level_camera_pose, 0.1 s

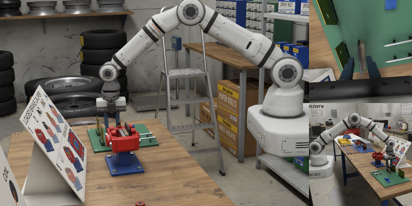R -177 531 1587, -1 100 0, 99 1 12, 28. Base. Camera 589, -1 26 96, 100 3 0
R456633647499600500599501512028 B500500500

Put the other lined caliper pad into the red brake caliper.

R456633647499600500599501512000
